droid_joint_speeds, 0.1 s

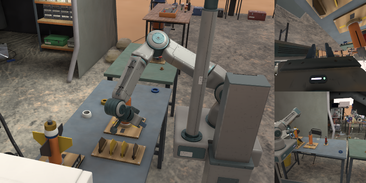R joints -70 62 57 106 -57 99 13, 20 380 957, 60 -41 -69, 58 81 2, 33. Torso joints 597. Base. Camera -1035 263 1685, 88 11 -47, 14 -99 3

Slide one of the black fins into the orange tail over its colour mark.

[-0.68, 0.11, -0.42, -0.06, -0.51, -0.14, -0.45, 0.70, 0.009, 0.000, 0.000, 0.00]
